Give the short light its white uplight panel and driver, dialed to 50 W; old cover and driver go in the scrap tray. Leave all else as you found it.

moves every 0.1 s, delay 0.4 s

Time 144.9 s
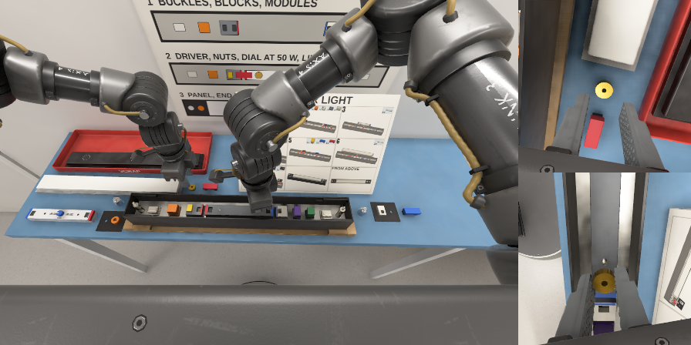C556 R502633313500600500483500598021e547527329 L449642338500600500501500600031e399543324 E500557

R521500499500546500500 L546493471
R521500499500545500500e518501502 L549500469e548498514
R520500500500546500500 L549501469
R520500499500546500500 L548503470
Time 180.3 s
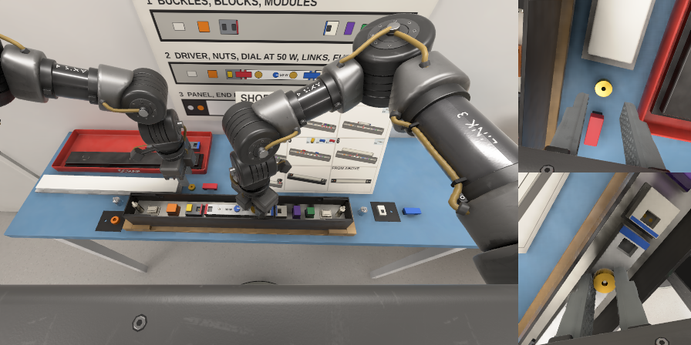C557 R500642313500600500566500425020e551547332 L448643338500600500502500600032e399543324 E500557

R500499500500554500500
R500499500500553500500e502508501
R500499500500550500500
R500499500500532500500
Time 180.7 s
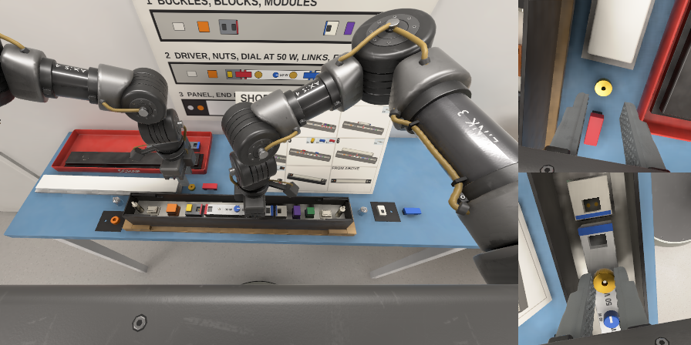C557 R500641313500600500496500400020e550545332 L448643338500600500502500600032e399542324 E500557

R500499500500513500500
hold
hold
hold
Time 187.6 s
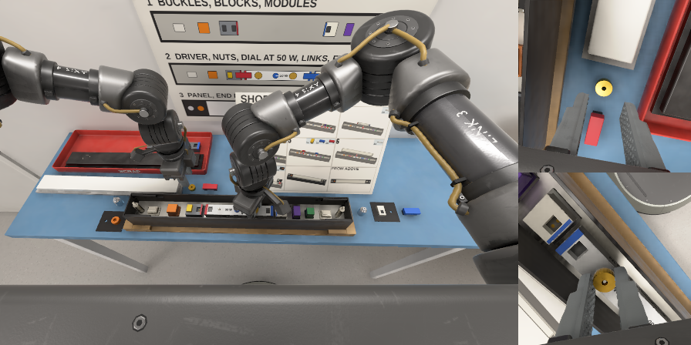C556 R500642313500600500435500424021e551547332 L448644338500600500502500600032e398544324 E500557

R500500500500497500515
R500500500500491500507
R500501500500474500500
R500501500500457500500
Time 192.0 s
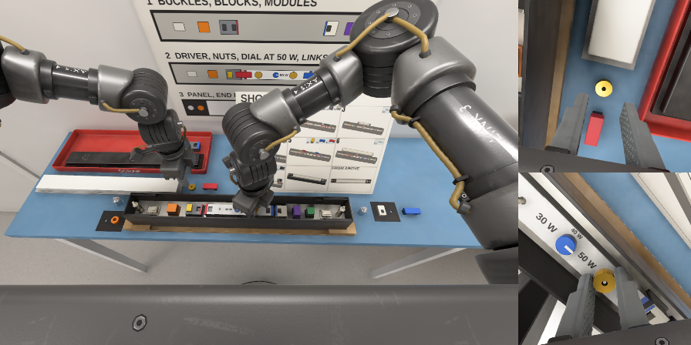C556 R500642313500600500560500580021e549543331 L448643338500600500502500600032e398543324 E500557

R500499499500554500500e498497500 Le500499500
R500499499500554500500e498494500
R500499499500553500500
R500499499500554500500e499500500 Le500499500
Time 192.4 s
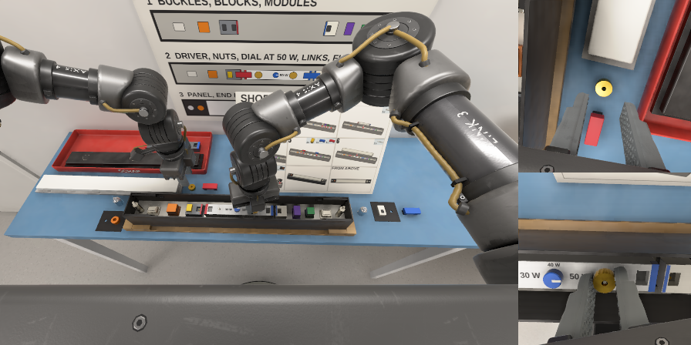C557 R500642313500600500599500514021e551547332 L448644338500600500502500600032e398544324 E500557

R500499500500554500500e498495500
R500499500500554500500
R500499500500554500500
R500499500500554500500e500497500
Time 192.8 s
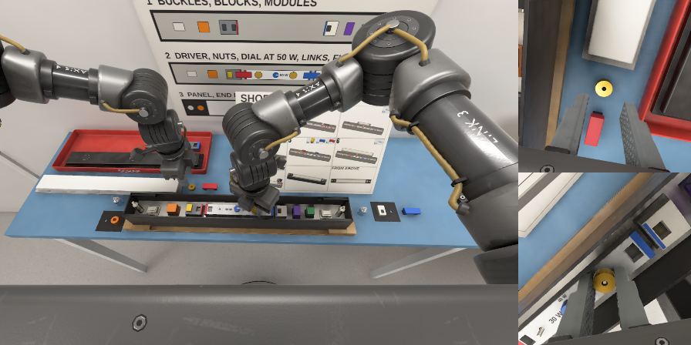C557 R500642313500600500580500441021e551547332 L449643338500600500502500600032e398543324 E500557

R500499500500554500500e497492500
R500499500500554500500
R500499500500554500500
R500499500500550500500
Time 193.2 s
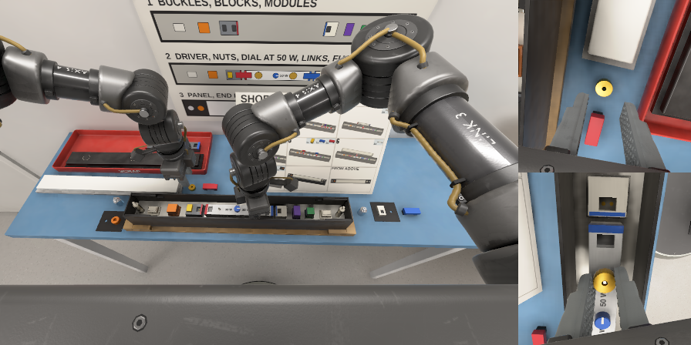C556 R500642313500600500515500401021e551548332 L449644338500600500502500600032e399543324 E500557

R500499500500532500500
R500499500500512500500
hold
hold
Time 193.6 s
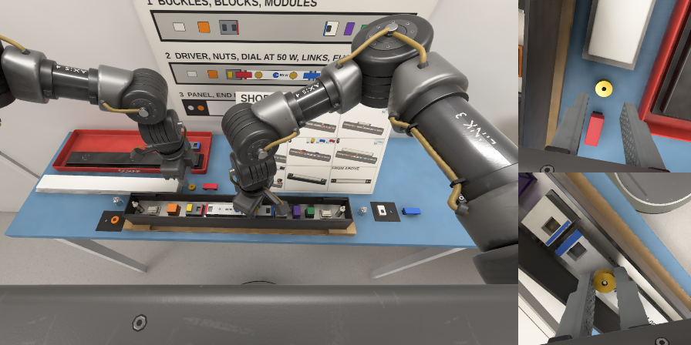C557 R500642313500600500441500419021e551548332 L448644338500600500502500600032e399543324 E500557

R500500500500497500514
R500500500500491500507e498496500
R500500500500474500500
R500500500500457500500
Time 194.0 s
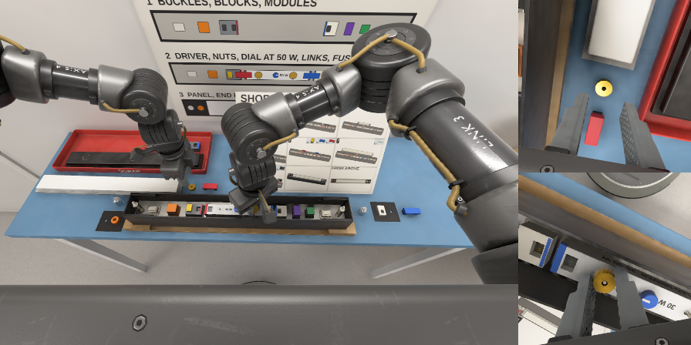C556 R500642313501600500421501439021e551550332 L448644338500600500502500600032e398543324 E500557

R500500499499448500500e497489500
R500500499500446500500
R500499500500446500500
R500500500500447500500
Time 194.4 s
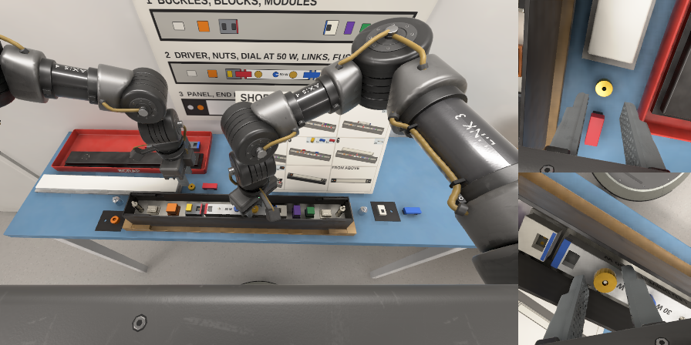C556 R500641313501600500432501426034e551548332 L448643338500600500502500600032e398543324 E500557

R500500500500447500500e496488499
R500500499500446500500
R500499500500446500500
R500500499500446500500
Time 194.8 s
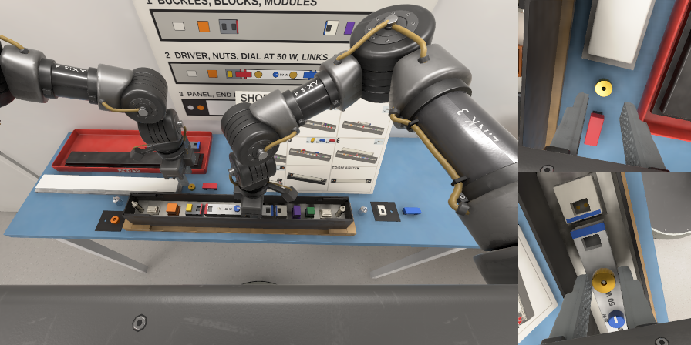C556 R500642313500600500503500400028e549544332 L448643338500600500502500600032e398543324 E500557

R500500500500446500500
R501500500500447500500e495489498
R500499500500446500500
R500499500500446500500
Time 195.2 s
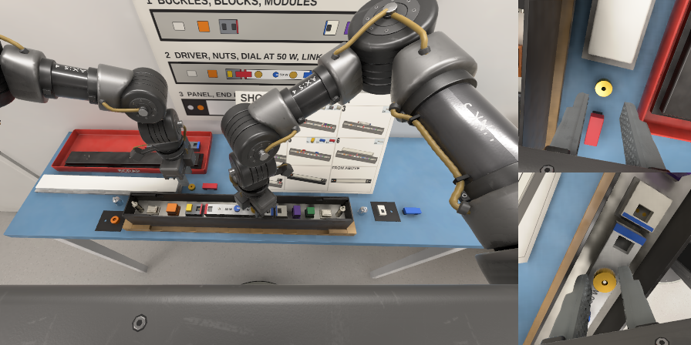C556 R500642313500600500572500431028e548540331 L448643338500600500502500600032e398543324 E500557

R500500500500446500500
R500500500500446500500e500498500
R500500500500446500500
R500500500500447500500
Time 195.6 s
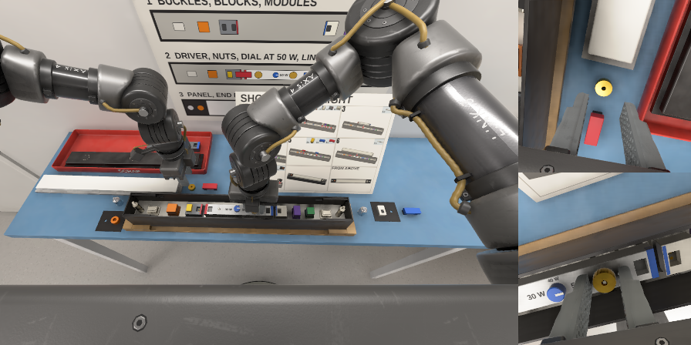C557 R500642313500600500600500502028e546536330 L448643338500600500502500600032e398543324 E500557

R500500500500446500500e503502501
R500499500500446500500
R501500500500446500500
R501500500500450500484e502502501
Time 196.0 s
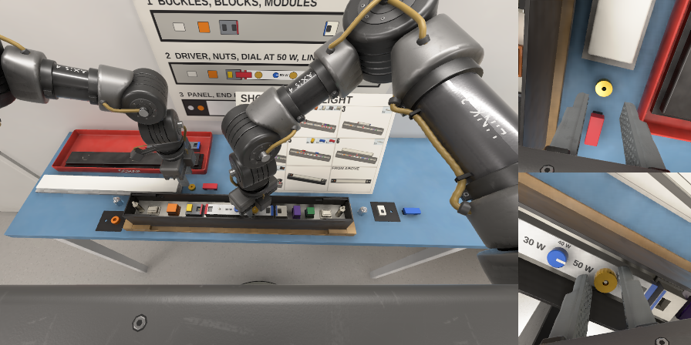C556 R499642313500600500570500571028e545535330 L448644338500600500502500600032e398543324 E500557

R500500499500470500500
R500500500500496500500
R500500500500524500500
R500500500500544500500
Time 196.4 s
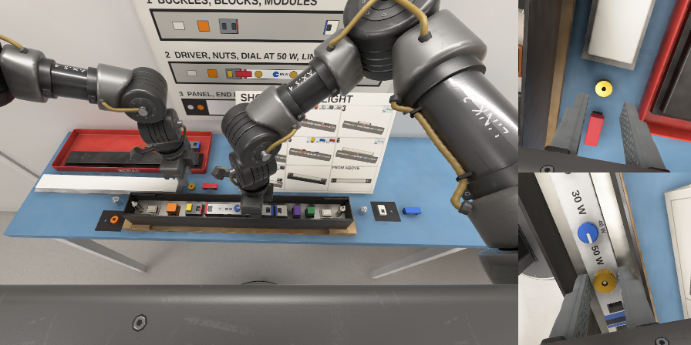C557 R500641313500600500499500600028e544533329 L448643338500600500502500600032e398543324 E500557

R500500500500554500500
R500500500500556500500
R500500500500556500500
R500500500500556500500
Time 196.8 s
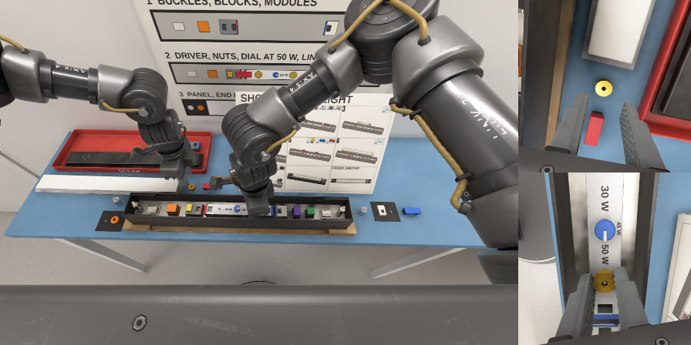C556 R500642313500600500487500599020e546536330 L448643338500600500502500600032e398543324 E500557

R500500500500556500500
R500500500500556500500
R500500500500556500500e504509501
R500500500500556500500
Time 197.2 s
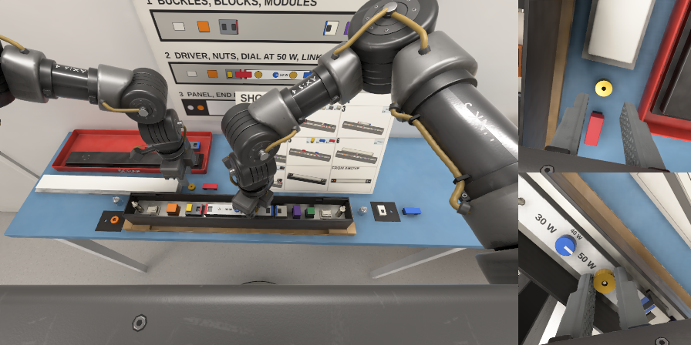C557 R499642313500600500561500579020e548541331 L448643338500600500502500600032e398543324 E500557

R500500500500556500500
R500500500500555500500e499497500 Le500499500
R500500500500556500500
R500500500500554500500e500500501
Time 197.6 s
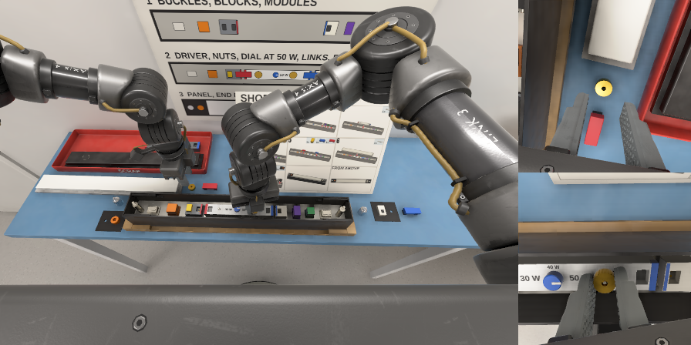C557 R500642313500600500599500510020e550546332 L448643338500600500502500600032e398543324 E500557

R500500500500546500500
R499500500500539500500e498497500
R499500500500536500500e497493500
R499500500500534500500
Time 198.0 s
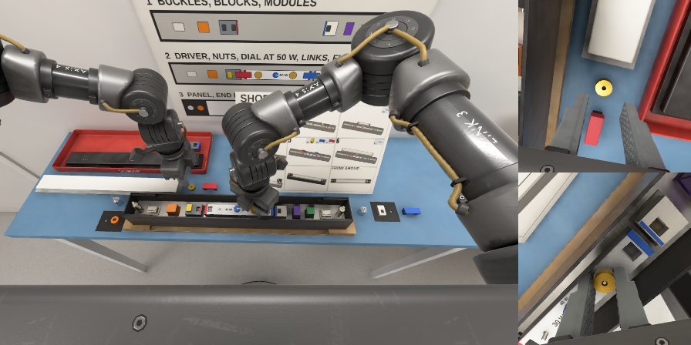C556 R500642313500600500576500435020e551547332 L448643338500600500502500600032e399543324 E500557

R500500500500534500500
R500500500500535500500
R500500500500535500500
R500500500500533500500e499497500
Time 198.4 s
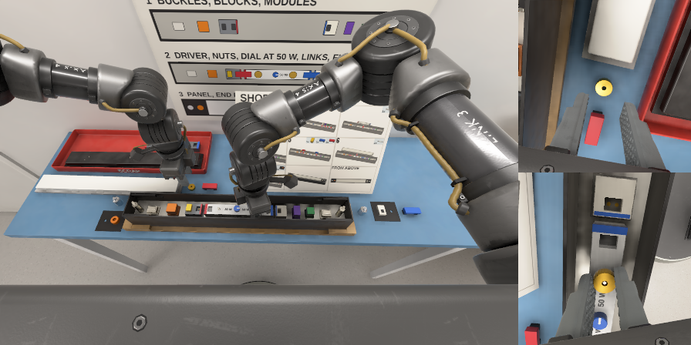C556 R499642313500600500525500403020e550546332 L448643338500600500502500600032e398543324 E500557

R500500500500522500500
hold
hold
hold
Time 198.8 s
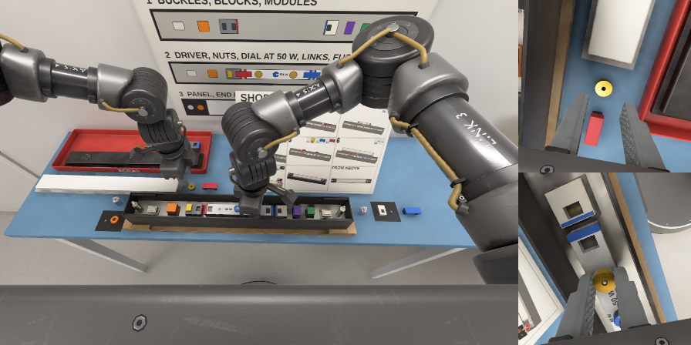C557 R500642313500600500476500403020e551548332 L448643338500600500502500600032e398542324 E500557

hold
hold
hold
hold
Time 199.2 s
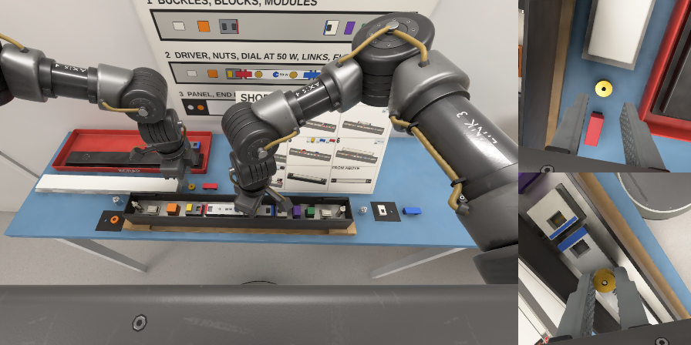C556 R500642313500600500459500409021e551547332 L448643338500600500502500600032e399542324 E500557

R500500500500500500514
R500500500500500500509
hold
hold
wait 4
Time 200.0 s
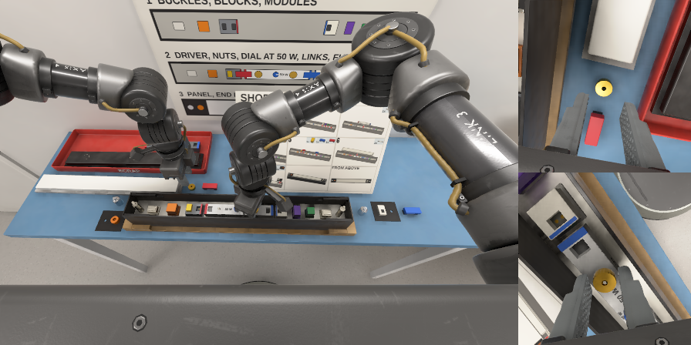C556 R500642313500600500459500409030e551547332 L448643338500600500502500600032e399542324 E500557

L500505500
L501512500
L501520499
L501524499e505515501
L501522500
L501517500
L500513499
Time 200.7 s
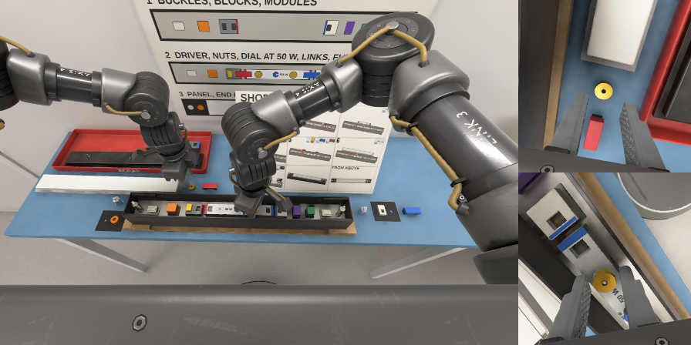C556 R500642313500600500459500409030e551547332 L449646338500600500502500600032e399544324 E500557

L500509500
L500505500
hold
hold
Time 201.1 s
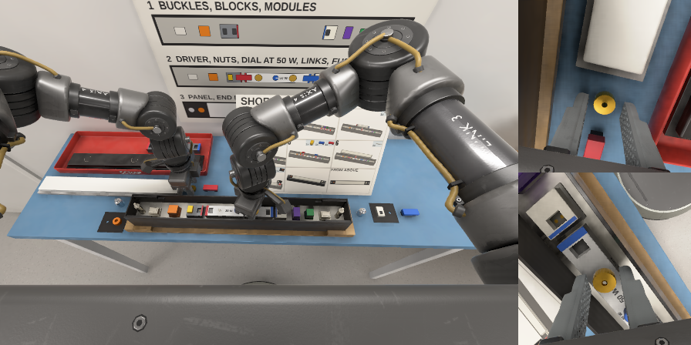C556 R500644313500600500459500409030e550549332 L449658338500600500502500600032e401553325 E500557

L500500500500500500480
L500500500
hold
hold
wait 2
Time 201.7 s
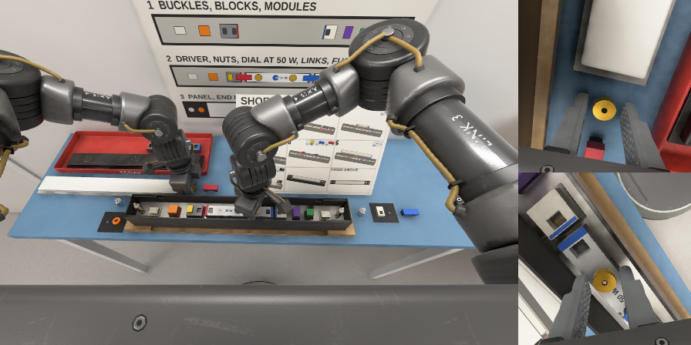C556 R500644313500600500459500409030e550549332 L449659338500600500502500600032e401555325 E500557

hold
L500499500500500500490
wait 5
R500492500 L500496500
R500482500 L500492499
R501468500e501467499 L500486499
R505461499500500500504e505455498 L500483500
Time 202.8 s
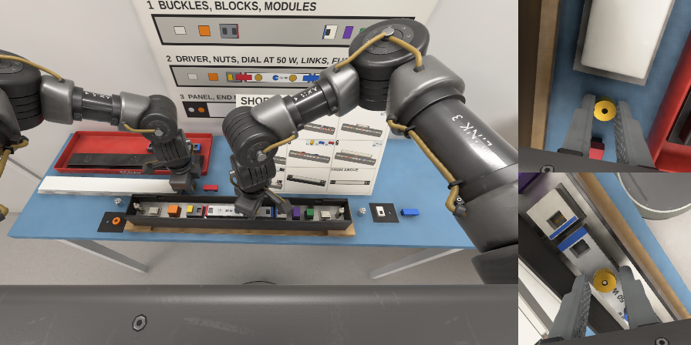C556 R500644313500600500459500409030e551549332 L449659338500600500502500600020e401555325 E500557

R521465500500498500500e521460499 L501480500
R539476501500496500500 L503479499
R551488502500495500500 L507480498
R556496502500495500500 L510481498
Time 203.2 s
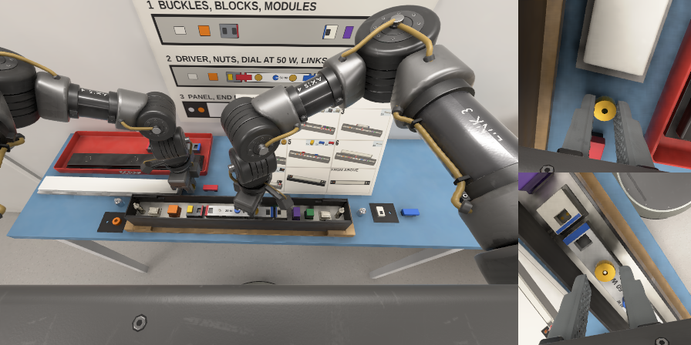C557 R500637313500600500459500409030e551542332 L449656338500600500502500600020e400552324 E500557

R556500502499494500500 L514483496e510485504
R555500502499494500500 L517485495
R555500501500495499503 L519487494
R556500501500495499500e558498486 L520487494
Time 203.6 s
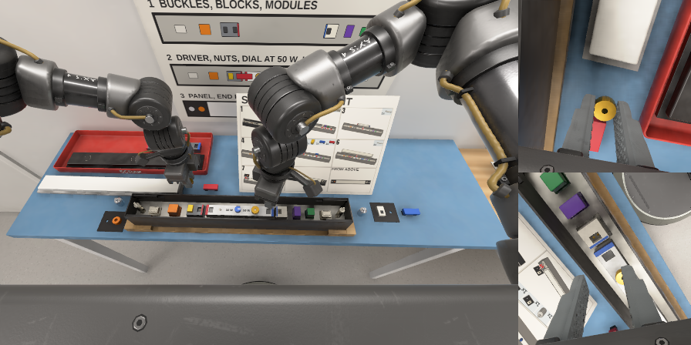C556 R514625313500600501463501407034e565530332 L450647338500600500502500600020e400546325 E500557

R556500502500494500500e559498480 L520487494
R555500502500494500496e559500475 L520488493
R556501502500494500500e559502470 L519489491
R555500502500495499500 L517490488
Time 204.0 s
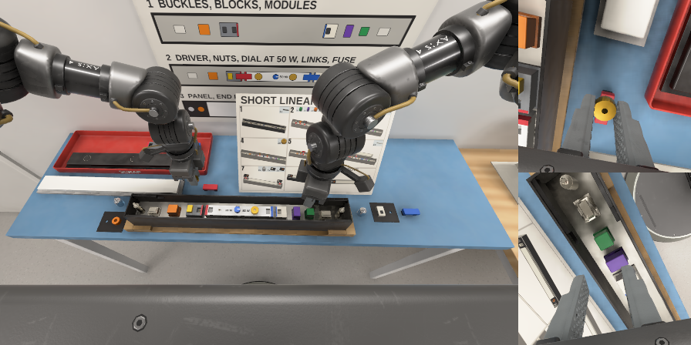C556 R537625314500600500471500404034e589530330 L457641336500600500502500600020e405541326 E500557

R556499502500495499500 L514494483
R555500501500494499500 L512498479
R556500502500494500500 L510500477
R556500502500494500500 L509500477
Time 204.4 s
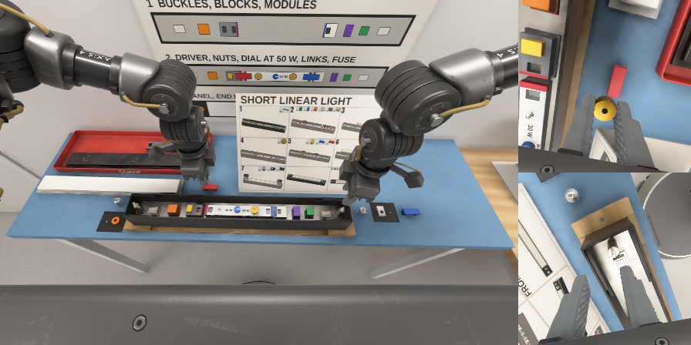C557 R560625315499600500479500402031e615529319 L465636333500600500502500600020e411538328 E500557

R556500501500495499500e537505454 L509500478
R554501501501495499500e530505456 L509500478
R551509502501495500500 L508503480
R547519502500495500500 L507506483
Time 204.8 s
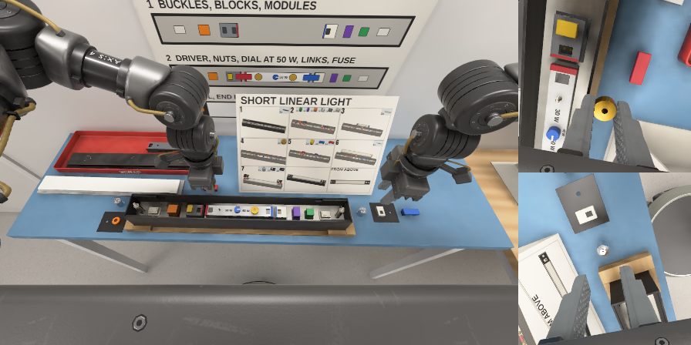C557 R584626316500600500487500401031e637532302 L470634325500600500502500600020e417538330 E500557

R533530501500496499500 L505510490
R517537501 L502512496
R505531501 L499511500
R500521501 L498508500
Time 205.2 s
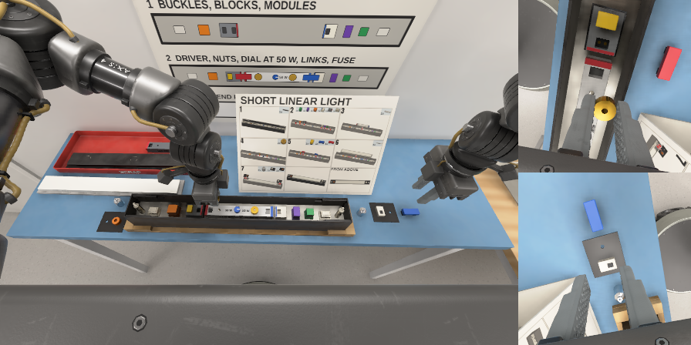C556 R607627317499600500495500400031e651536283 L474635316500600500502500600020e422539331 E500557

R499510500e500509501
hold
hold
L500500500
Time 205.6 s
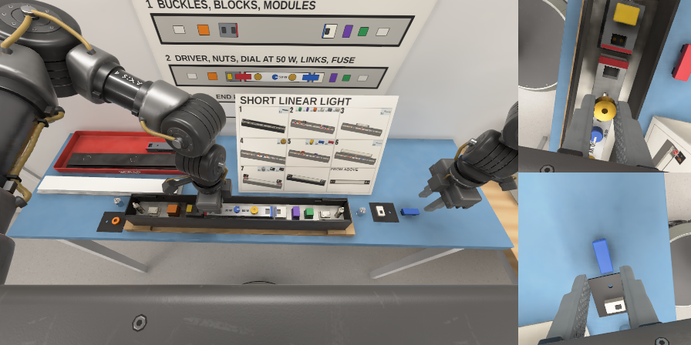C557 R616640318500600500498500400031e653543279 L475639313500600500502500600020e424543331 E500557

hold
hold
hold
R499499500
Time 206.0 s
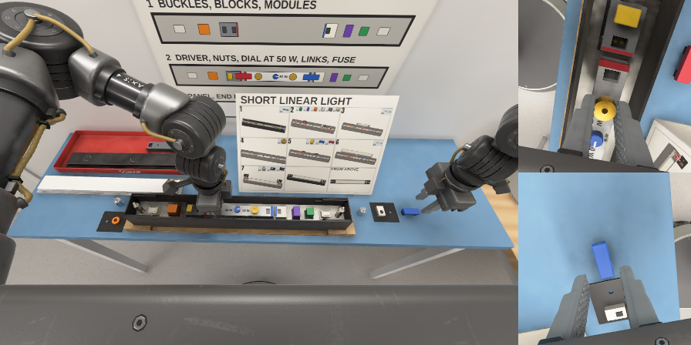C556 R616643318500600500498500400031e653545280 L475640313500600500502500600020e424544332 E500557

hold
hold
hold
L500502500
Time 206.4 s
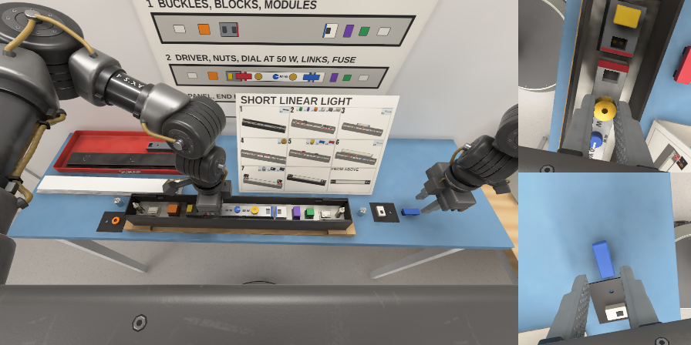C557 R616643318500600500498500400031e654545280 L475640313500600500502500600020e424544331 E500557

L500503500
L500505500
L500505500
L499505500
L499504500
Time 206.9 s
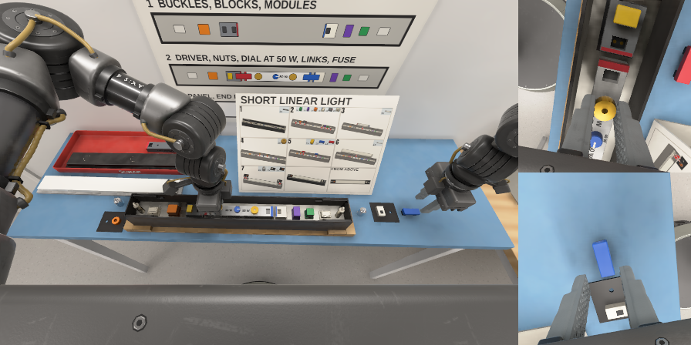C556 R616643318500600500498500400031e654545280 L475640313500600500502500600020e424544331 E500557

L500503500
hold
hold
L500501500500522500500e501496501
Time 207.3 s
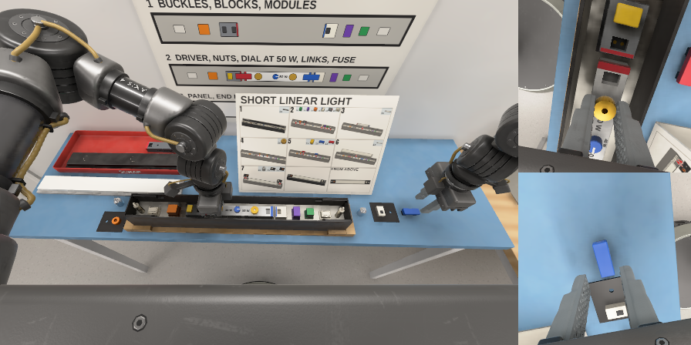C556 R616643318500600500498500400031e653545280 L475642313500600500502500600020e424546331 E500557

L500501500500544500500
L500501500500554500500
L500501500500554500500
L500500500500555500500e503495500
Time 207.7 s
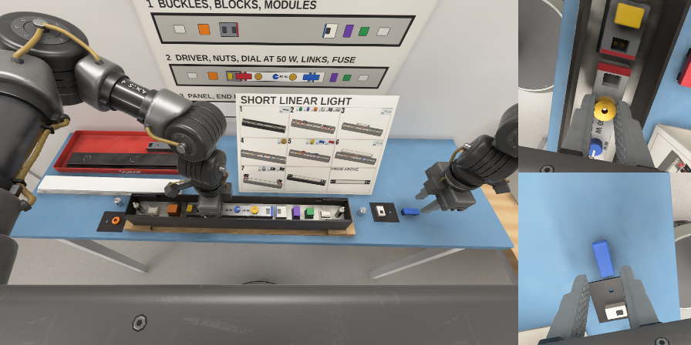C556 R616643318500600500498500400031e654544280 L475643313500600500505500600020e424546332 E500557

L500500500500556499500
L500500500500555500500
L500500500500555500500e503495501
L500500500500555499500
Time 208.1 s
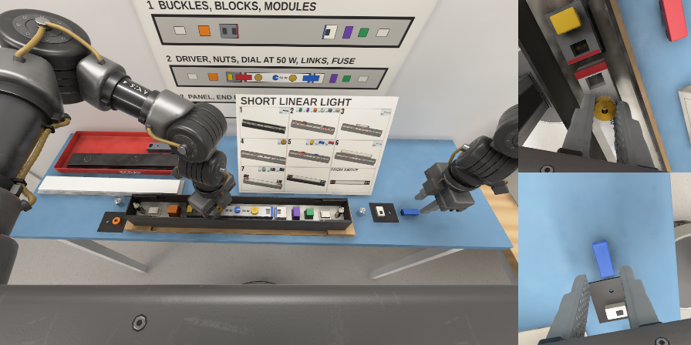C556 R616643318500600500498500400031e653545280 L475644313500600500566500576020e425546332 E500557

L500500500500555500500
L500500500500556500500e502496500
L500500500500555500500
L500500500500555500500
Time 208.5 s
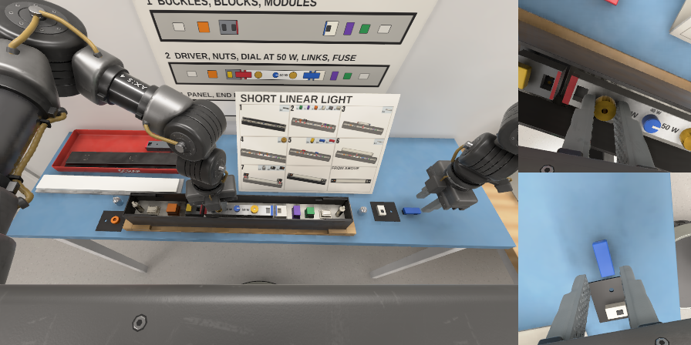C557 R616642318500600500498500400031e654544280 L475643313500600500600500505020e426543332 E500557

L500500500500555500500e503495500
L500500500500555500500
L500500500499555500500
L500500500500555500500
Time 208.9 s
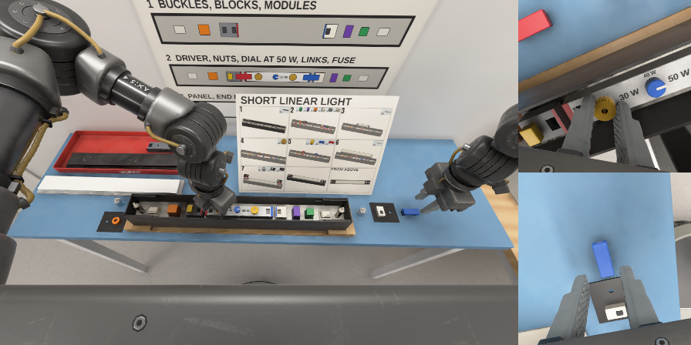C556 R616643318500600500498500400031e654545280 L475643313500600500573500432020e427542332 E500557

L500500500500554500500e503495500
L500500500499555500500
L500500500500555500500
L500500500500555500500e503495500
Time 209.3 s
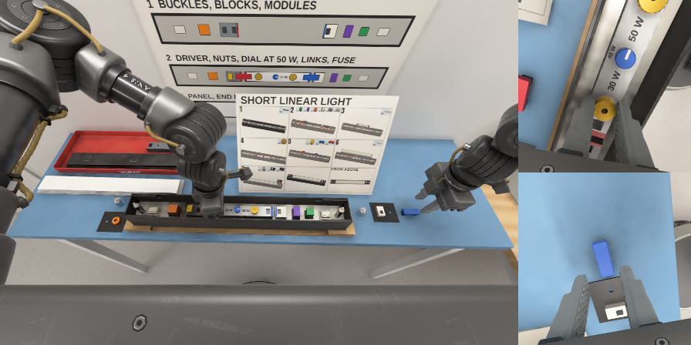C556 R616643318500600500498500400031e654545280 L475643313500600500502500400020e428540332 E500557

L500500500500555500500
L500500500500555500500
L500500500500552500500
L500500500500533500500
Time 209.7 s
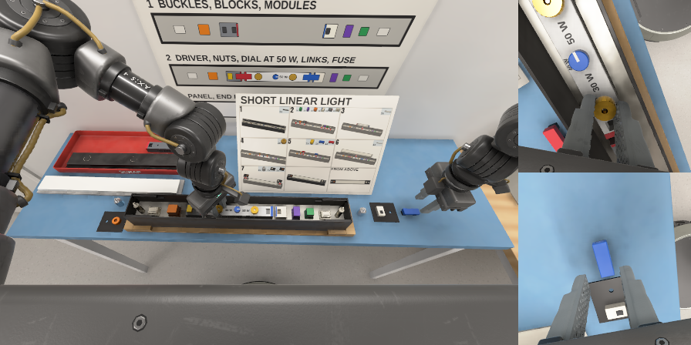C556 R616643318500600500498500400031e653545280 L475643313500600500430500429020e428539332 E500557

hold
L500500500500502500500
hold
hold
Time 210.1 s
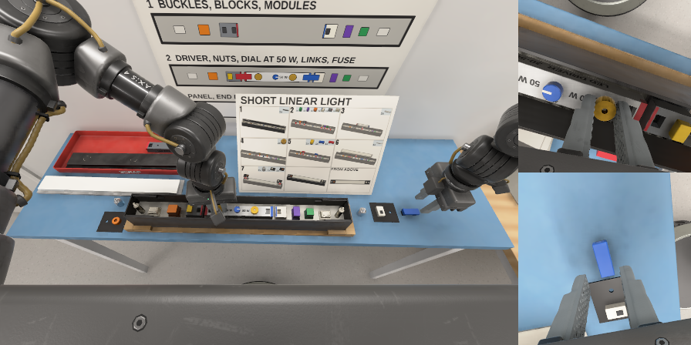C556 R616643318500600500498500400031e653545280 L475643313500600500400500499020e429537332 E500557

L500500500500497500514
L500500500500491500508e502496500
L500500500500473500500
L500499500500455500500
L500499500500445500500
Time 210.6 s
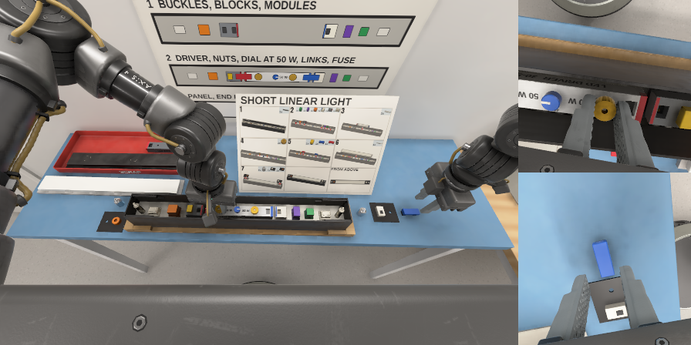C556 R616643318500600500498500400031e654545280 L475643313500600500401500510020e429537332 E500557

L500500500500444500500
L500500499500443500500
L500500499500444500500e500502500
L499500500500443500500
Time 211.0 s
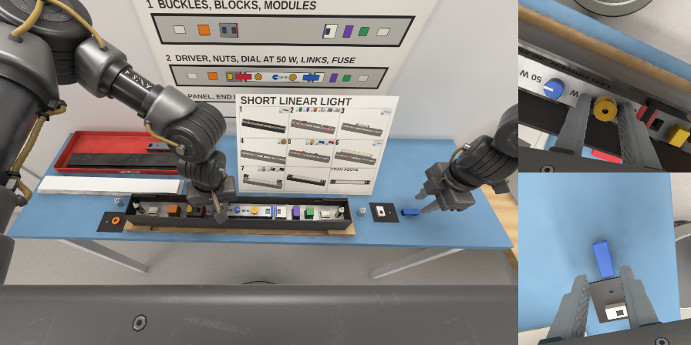C556 R616643318500600500498500400031e653545280 L475643313500600500404500473028e429537332 E500557

L500500500500444500500
L500500500500444500500
L500500500500444500500e499503500
L499500500500444500500
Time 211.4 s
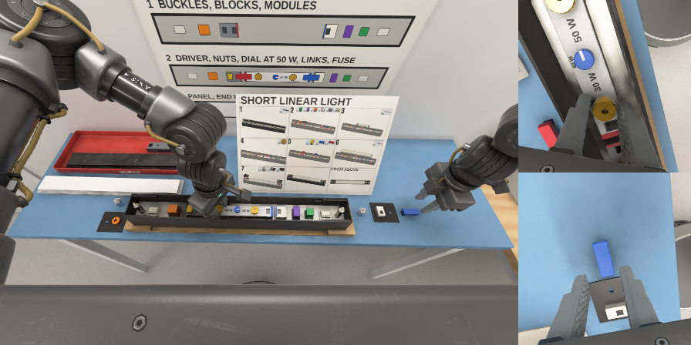C557 R616643318500600500498500400031e654545280 L475643313500600500454500411028e428539332 E500557

L500500500500443500500
L500500500500443500500
L500500500500444500500e499501500
L500500500500443500500
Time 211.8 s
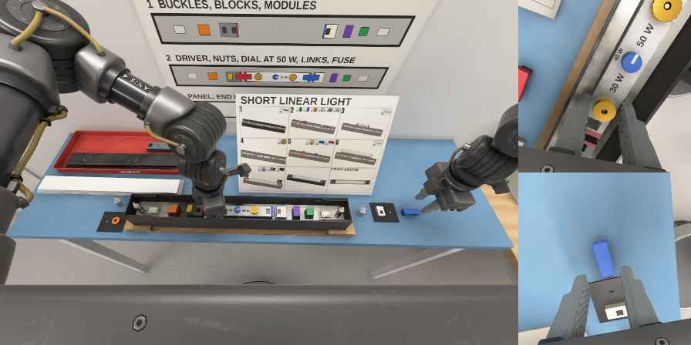C556 R616643318500600500498500400031e654545280 L475643313500600500534500406028e427541332 E500557

L500500500500444501500
L500500500500444501500
L500500499500443500500
Re500500499 L500500500500442500500e498502500
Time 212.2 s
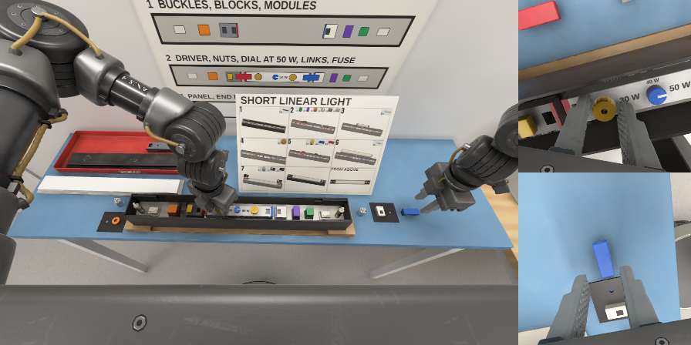C556 R616643318500600500498500400031e653545280 L475643313500600500592500461028e426543332 E500557

L500500500500444500500
L500500500500444500500
L500500499500443500500
L499500500500443500500e499502500
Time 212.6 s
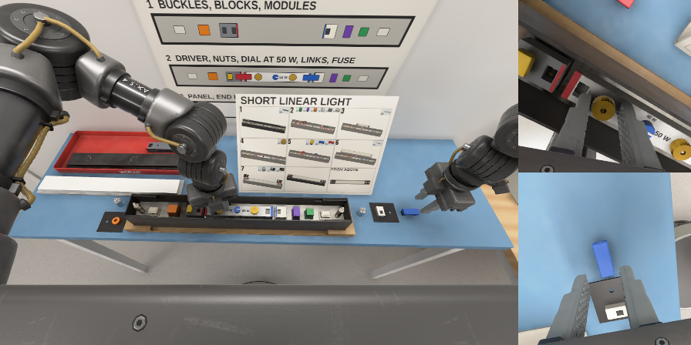C556 R616643318500600500498500400031e653545280 L475643313500600500591500541028e425545332 E500557

L499500500500443500500
L500500500500443500500
L500500500500444500500
L500499500500444500500e499502500
